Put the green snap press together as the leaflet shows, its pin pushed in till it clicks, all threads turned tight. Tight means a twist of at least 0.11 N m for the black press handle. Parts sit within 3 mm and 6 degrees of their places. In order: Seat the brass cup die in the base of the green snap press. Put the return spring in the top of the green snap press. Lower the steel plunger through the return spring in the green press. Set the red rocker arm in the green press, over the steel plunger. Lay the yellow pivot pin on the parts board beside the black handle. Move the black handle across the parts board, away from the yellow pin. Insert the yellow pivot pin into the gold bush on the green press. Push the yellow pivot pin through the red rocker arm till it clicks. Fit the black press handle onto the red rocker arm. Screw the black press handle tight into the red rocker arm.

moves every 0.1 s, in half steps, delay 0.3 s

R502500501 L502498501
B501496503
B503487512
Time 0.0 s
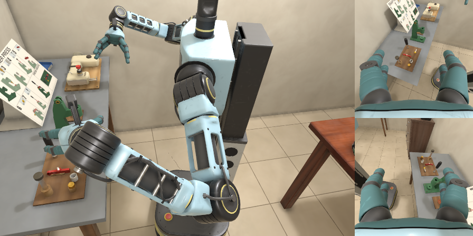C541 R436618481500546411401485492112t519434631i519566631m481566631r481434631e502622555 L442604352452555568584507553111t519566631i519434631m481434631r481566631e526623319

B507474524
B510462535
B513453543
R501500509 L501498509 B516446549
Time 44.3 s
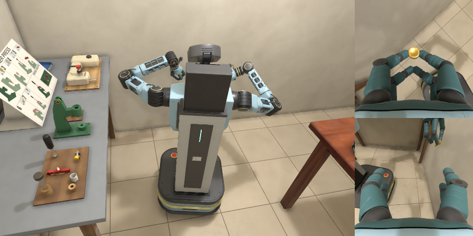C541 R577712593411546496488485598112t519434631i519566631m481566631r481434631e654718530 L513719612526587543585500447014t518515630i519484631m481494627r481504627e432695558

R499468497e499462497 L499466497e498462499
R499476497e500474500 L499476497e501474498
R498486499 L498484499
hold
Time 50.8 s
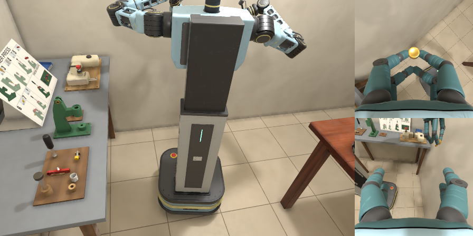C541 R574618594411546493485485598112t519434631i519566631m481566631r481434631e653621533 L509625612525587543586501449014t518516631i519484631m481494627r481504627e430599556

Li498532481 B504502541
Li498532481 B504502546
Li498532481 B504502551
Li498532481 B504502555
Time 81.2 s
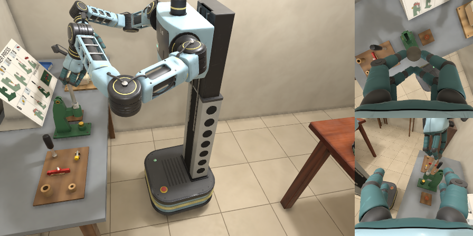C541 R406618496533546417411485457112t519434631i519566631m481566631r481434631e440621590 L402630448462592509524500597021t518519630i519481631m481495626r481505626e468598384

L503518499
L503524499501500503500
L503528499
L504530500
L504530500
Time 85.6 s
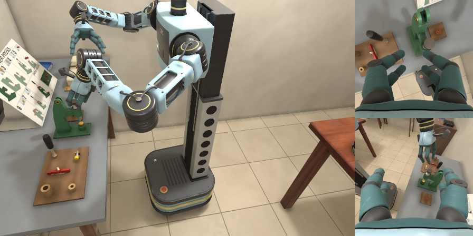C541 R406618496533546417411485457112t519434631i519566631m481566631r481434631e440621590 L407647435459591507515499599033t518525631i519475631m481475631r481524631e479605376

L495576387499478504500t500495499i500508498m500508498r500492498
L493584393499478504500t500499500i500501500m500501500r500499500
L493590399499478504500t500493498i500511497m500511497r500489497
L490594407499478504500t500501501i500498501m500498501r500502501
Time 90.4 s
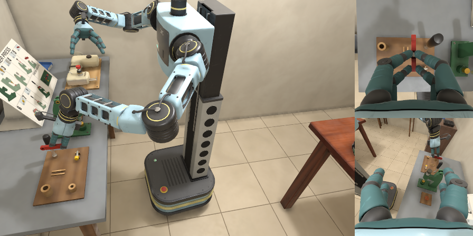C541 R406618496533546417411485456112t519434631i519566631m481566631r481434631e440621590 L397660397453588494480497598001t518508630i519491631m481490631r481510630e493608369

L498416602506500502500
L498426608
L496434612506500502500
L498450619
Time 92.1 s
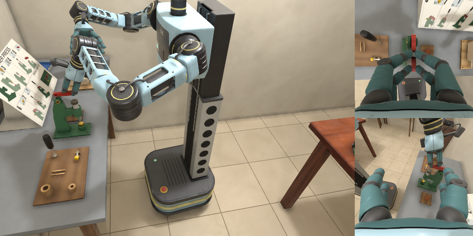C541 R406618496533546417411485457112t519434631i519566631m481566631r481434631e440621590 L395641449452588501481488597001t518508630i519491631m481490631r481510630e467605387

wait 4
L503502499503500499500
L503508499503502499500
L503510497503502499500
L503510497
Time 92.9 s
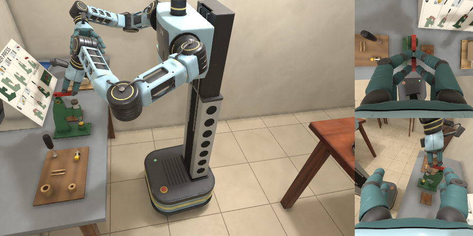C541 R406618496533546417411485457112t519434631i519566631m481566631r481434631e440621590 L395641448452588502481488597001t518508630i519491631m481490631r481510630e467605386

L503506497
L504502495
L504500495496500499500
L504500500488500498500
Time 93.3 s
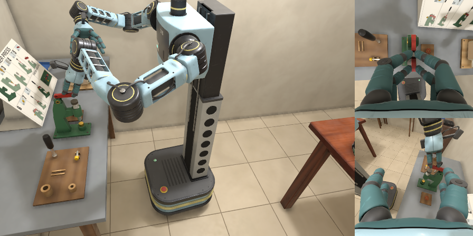C541 R406618496533546417411485457112t519434631i519566631m481566631r481434631e440621590 L395642448453588503481487597001t518508630i519491631m481490631r481510630e467606386

L503504503484500496500
L502506507482500497500
L500508504485500499500
L501510503
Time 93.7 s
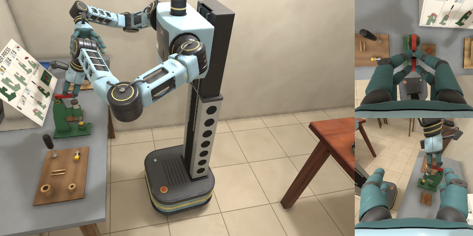C541 R406618496533546417411485457112t519434631i519566631m481566631r481434631e440621590 L396643448454589500482490598001t518508630i519491631m481490631r481510630e467605386

L502512501496500499500
L504512500
L504512500
L503510499
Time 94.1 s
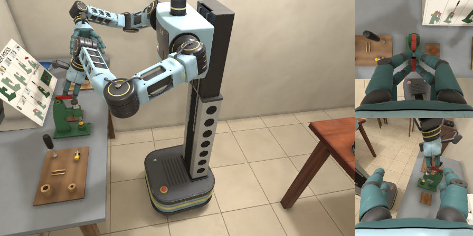C541 R406618496533546417411485457112t519434631i519566631m481566631r481434631e440621590 L395645448455589493481498598001t518508630i519491631m481490631r481510630e464605390

L503508499
hold
hold
hold
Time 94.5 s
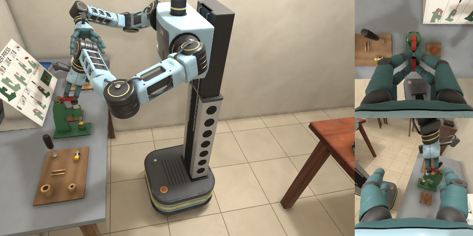C541 R406618496533546417411485457112t519434631i519566631m481566631r481434631e440621590 L395647448455589493481499598001t518508630i519491631m481490631r481510630e464605390

L503496499t500486493i500524486m500525486r500476487
Lt500494498i500510496m500510496r500490496
Lt500501500i500499500m500499500r500501500
Lt500503500i500497500m500497500r500503500
Lt500504500i500496500m500496500r500504500
Lt500507500i500493500m500494500r500506500
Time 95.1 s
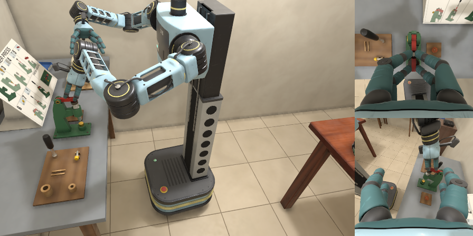C541 R406618496533546417411485457112t519434631i519566631m481566631r481434631e440621590 L395647448455589493481499598002t518509631i519490631m481489631r481510631e464606390

Li500494500m500496500
Li500496500r500503500
L504496500t500505500i500495500m500496500r500504500
L513476499500504500500m500496500r500504500
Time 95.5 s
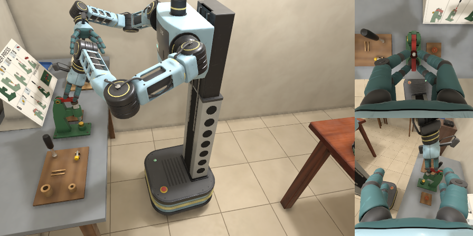C541 R406618496533546417411485457112t519434631i519566631m481566631r481434631e440621590 L395647448455589493481499598014t518515631i519485631m481484631r481516631e464606390

L526454495499510497500
L539442476496526492500
L546448451495542485500
L545472425494552483500
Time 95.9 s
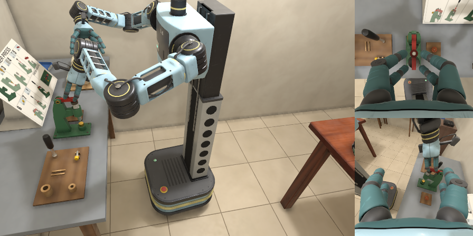C541 R406618496533546417411485457112t519434631i519566631m481566631r481434631e440621590 L396645448455589493483499598024t518521631i519480631m481480631r481520631e464605390

L539500408492556482500
L531528405489558483500
L524544407487558484500
L520556413486556486500
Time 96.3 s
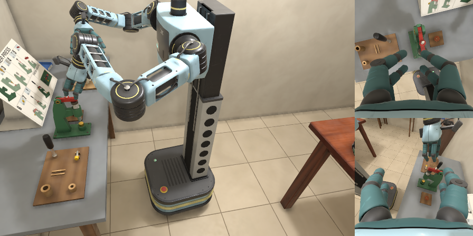C541 R406618496533546417411485457112t519434631i519566631m481566631r481434631e440621590 L404638440461592500507503600026t518521631i519479631m481479631r481521631e470601382

L516562418486556486500
L513570426483556487500
L510572429483558489500
L508576433481558493500
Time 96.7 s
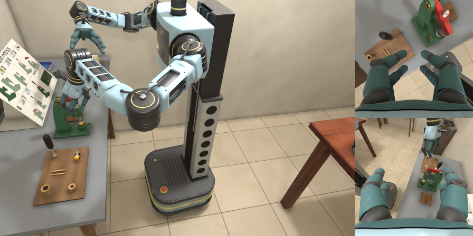C541 R406618496533546417411485457112t519434631i519566631m481566631r481434631e440622590 L407646424471595505541508591026t518521631i519479631m481479631r481521631e482601373

L507578436481558495500
L505580442481556495500
L503582446480556497500
L501584451479556499500
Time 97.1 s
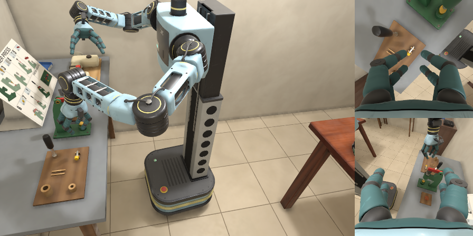C541 R406618496533546417411485457112t519434631i519566631m481566631r481434631e440621590 L409659412478598504570513570026t518521631i519479631m481479631r481521631e487604371

L500584455480556501500
L498576465482548502500
L496562475486538503500
L498538489
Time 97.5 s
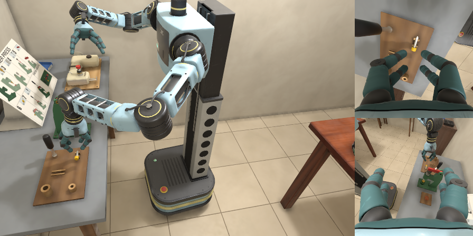C541 R406618496533546417411485457112t519434631i519566631m481566631r481434631e440621590 L409674402481598499590518541026t518521631i519479631m481479631r481521631e488607371

L500518496496510500500
hold
hold
hold
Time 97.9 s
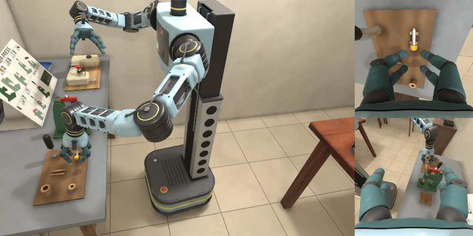C541 R406618496533546417411485457112t519434631i519566631m481566631r481434631e440621590 L408684398479598496596521520026t518521631i519479631m481479631r481521631e488610372

hold
hold
L501498503
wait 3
L497510503
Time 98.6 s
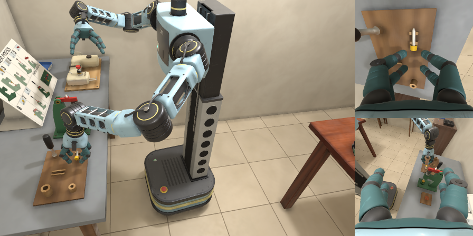C541 R406618496533546417411485457112t519434631i519566631m481566631r481434631e440621590 L408684398480598496596521519026t518521631i519479631m481479631r481521631e488610372

L494522504
L492532504
L496532500t500496500i500505500m500505500r500495500
L496524499
L498516499t500496500i500505500m500505500r500495500
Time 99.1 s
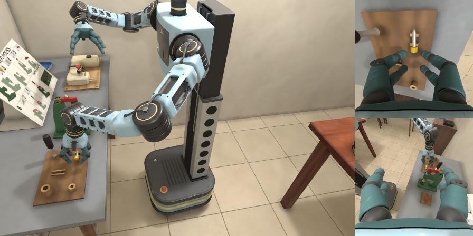C541 R406618496533546417411485457112t519434631i519566631m481566631r481434631e440621590 L407686398480598496596521519026t518521631i519479631m481479631r481521631e487611373

Lt500496500i500505500m500505500r500495500
Lt500496500i500505500m500505500r500495500
Lt500496500i500505500m500505500r500495500
Lt500501500i500501500m500505500r500495500
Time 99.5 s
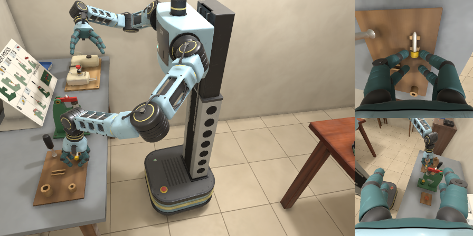C541 R406618496533546417411485457112t519434631i519566631m481566631r481434631e440621590 L406691398480598496596521519018t518517631i519483631m481483631r481517631e485613374

Lt500501500m500505500r500495500
Li500500499m500505500r500495500
Lm500505500r500495500
Lt500499499i500503499m500502499r500499499
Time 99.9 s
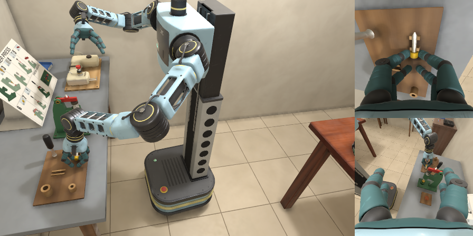C541 R406618496533546417411485457112t519434631i519566631m481566631r481434631e440621590 L406691398480598496596521519013t518515631i519486632m481489631r481511631e485613374

Lt500493498i500512496m500509496r500492496
Lt500488495i500520492m500516491r500484491
Lt500485494i500523489m500520488r500480489
hold
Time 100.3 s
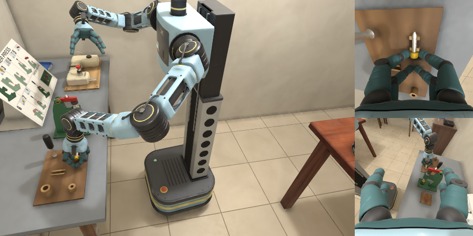C541 R406618496533546417411485457112t519434631i519566631m481566631r481434631e440621590 L406691398480598496596521519014t518516631i519486631m481493631r481507631e485613374

Lr500481489
L502496501m500519489
L501476503499500502500
L497452507
L483424522500500504500
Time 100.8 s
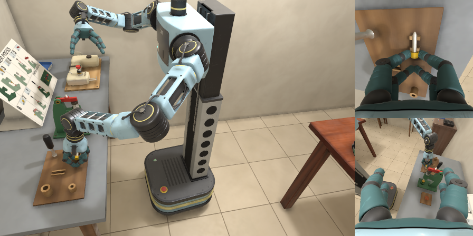C541 R406618496533546417411485457112t519434631i519566631m481566631r481434631e440621590 L406691398480598496596521519009t518514630i519488631m481495630r481506630e485613374

L469406537500500506500
L458398550499500508500
L452396559497500507500
L450398565499500508500
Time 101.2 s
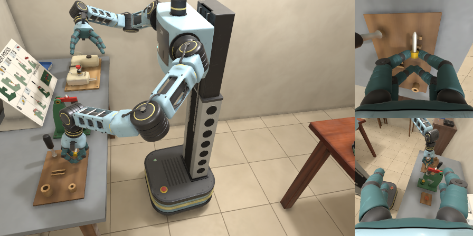C541 R406618496533546417411485456112t519434631i519566631m481566631r481434631e440621590 L405684400478598496596522519009t518514630i519488631m481495630r481506630e485611373

L449402568499500508500
L451408569499500508500
L454418570499500508500
L465442566
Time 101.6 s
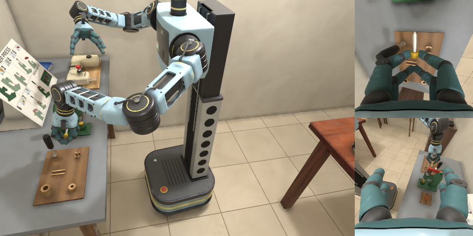C541 R406618496533546417411485457112t519434631i519566631m481566631r481434631e440621590 L397667409474596495595527519009t518514630i519488631m481495630r481506630e479606376

L477466555
L490486537499500502500
hold
hold
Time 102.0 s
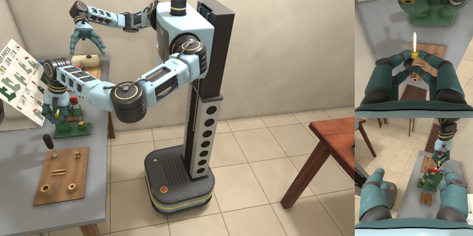C541 R406618496533546417411485456112t519434631i519566631m481566631r481434631e440621590 L388652422470595494593531519009t518514630i519488631m481495630r481506630e469602383

hold
hold
hold
hold
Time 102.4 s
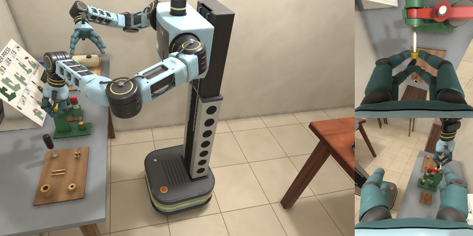C541 R406618496533546417411485457112t519434631i519566631m481566631r481434631e440621590 L387651426469595494593531519009t518514630i519488631m481495630r481506630e467601386

L503500499
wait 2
L501500503
L499500508500498500500
L497500514
L497498518
L497498518
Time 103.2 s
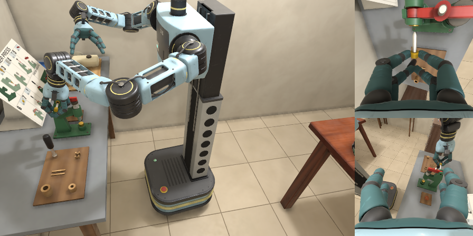C541 R406618496533546417411485457112t519434631i519566631m481566631r481434631e440621590 L387651426469595494593531519009t518514630i519488631m481495630r481506630e467601386

L497498518
L498498516
L500500513
L502500507
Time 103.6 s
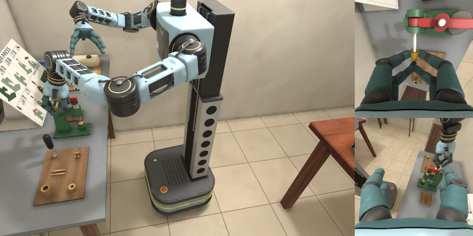C541 R406618496533546417411485457112t519434631i519566631m481566631r481434631e440621590 L386651429469595494593531519009t518514630i519488631m481495630r481506630e465601388

hold
hold
hold
L504498501t500490496i500517492m500515492r500485492
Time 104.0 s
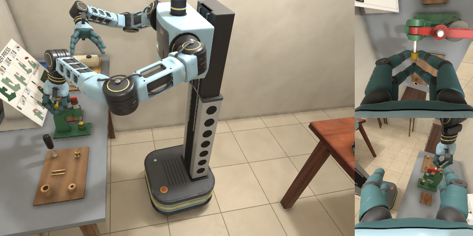C541 R406618496533546417411485456112t519434631i519566631m481566631r481434631e440621590 L385651431469595494593531519009t518514630i519488631m481495630r481506630e464601389

L506496500t500496499i500506498m500505498r500495498
L507496498t500501500i500499500m500499500r500501500
L505498498
L503498497t500503500i500498500m500498500r500502500
Lt500504500i500496500m500496500r500504500
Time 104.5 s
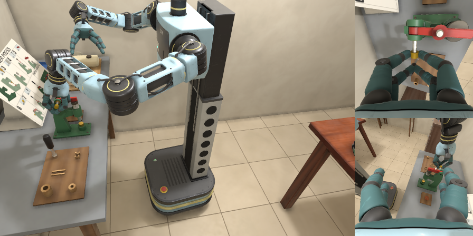C541 R406618496533546417411485456112t519434631i519566631m481566631r481434631e440621590 L385651431469595494593531519010t518514630i519488631m481495630r481506630e464601389

Lt500506500i500495499m500489500r500510500
Lt500503500
Lt500499500i500498500m500492500r500507500
L503500497
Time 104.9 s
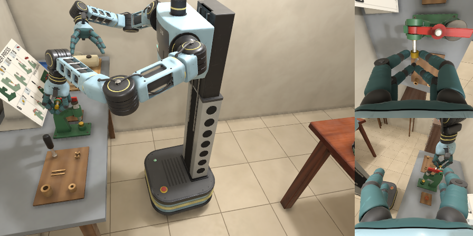C541 R406618496533546417411485457112t519434631i519566631m481566631r481434631e440621590 L386651431469595494593531519016t518518631i519485631m481492631r481509630e464601388

L504500489
L507500481t500496500i500504500m500504500r500496500
L508498478i500505500r500496500
L507498481t500496500i500505500
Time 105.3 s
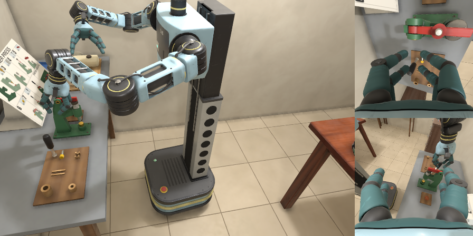C541 R406618496533546417411485457112t519434631i519566631m481566631r481434631e440621590 L386651431469595494593531519022t518519631i519481631m481482631r481518630e464601388

L505498487t501500500i500501500m500501500r500500501
Lt500493498i500511496m500511496r500489496
Lt500498500i500502500m500502500r500498500
Lt500493497i500512495m500511495r500489495
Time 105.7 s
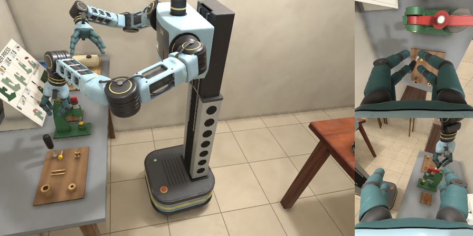C541 R406618496533546417411485457112t519434631i519566631m481566631r481434631e440621590 L387651428469595494593531519014t518515631i519485631m481485631r481515630e466601386

Lt500499501i500501502m500500502r500500502
Lt500498502i500501502m500500502r500500502
Lt500500502i500499503m500499503r500501503
Lt500497501i500503501m500502501r500497501
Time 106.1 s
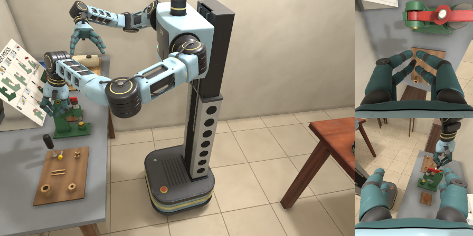C541 R406618496533546417411485457112t519434631i519566631m481566631r481434631e440621590 L387651427469595494593531519003t518511630i519491629m481491629r481509629e466601386

Lt500495500m500504500r500496500
L502500501t500493497i500510496m500509496r500490496
L502500507t500483491i500526485m500525486r500475486
L500498513t500488494i500519490m500518491r500482491
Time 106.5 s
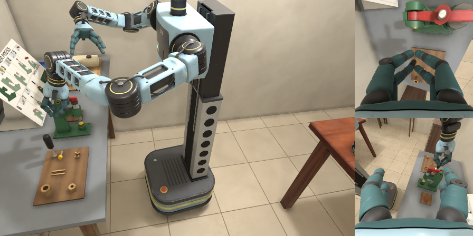C541 R406618496533546417411485457112t519434631i519566631m481566631r481434631e440621590 L387651427469595494593531519000t518509631i519493631m481492631r481508631e466601386

L498498523t500496498i500508496m500507497r500493497
L495498530t500498499i500504498m500503498r500497498
L496500535t500499499
L496500533m500504498
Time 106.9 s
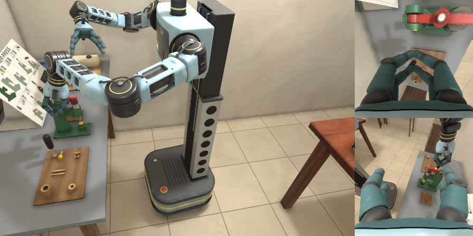C541 R406618496533546417411485457112t519434631i519566631m481566631r481434631e440621590 L386651428469595494593531519000t518506630i519495631m481495630r481505631e466601387

L499498525
L501498515i500504498
L502498507
L501500503r500497498
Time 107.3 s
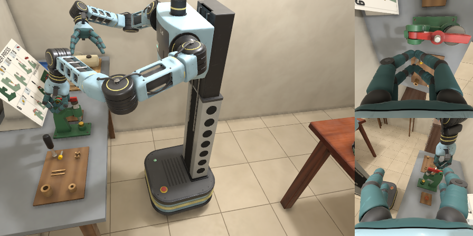C541 R406618496533546417411485457112t519434631i519566631m481566631r481434631e440621590 L385651434469595494593531519000t518507631i519495631m481493630r481506631e463601390

Lm500504498
Li500504498
hold
Lt500498499m500503499
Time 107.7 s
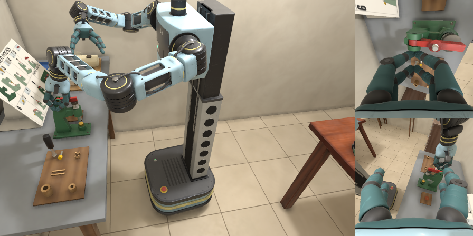C541 R406618496533546417411485457112t519434631i519566631m481566631r481434631e440621590 L385651436469595494593531519000t518507631i519495631m481494630r481507630e462601391

L504498501
L502498505
hold
Lt500490495i500515491m500515492r500485492
Lt500482490i500526483m500526484r500474484
Lt500476485i500535473m500534474r500465474
Lt500474483i500537469m500536470r500463470
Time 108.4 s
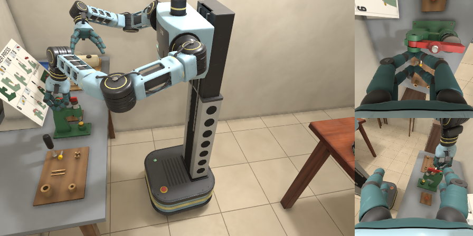C541 R406618496533546417411485456112t519434631i519566631m481566631r481434631e440621590 L385651436469595494593531519000t518507630i519495631m481494630r481507630e462601392

Lr500464471
L502498507
L501498509r500464471
L500498511i500538469m500537470
hold
L501498509
hold
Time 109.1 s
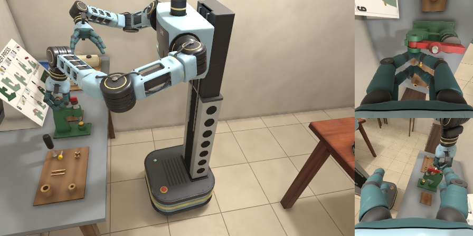C541 R406618496533546417411485456112t519434631i519566631m481566631r481434631e440621590 L385651436470595494593531520000t518505629i519496630m481495630r481505629e461601392

hold
L504498495
L507498481
L508498473
L510500467r500463471
L509500469
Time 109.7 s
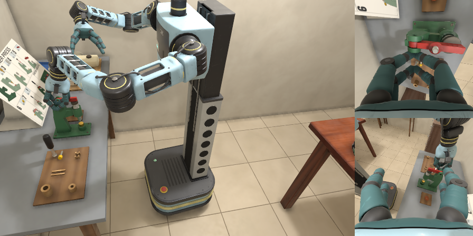C541 R406618496533546417411485456112t519434631i519566631m481566631r481434631e440621590 L385651436469595494593531520000t518505629i519496630m481495630r481505629e461601392

L509500469
L507498471
L509498471
L507498481m500537470
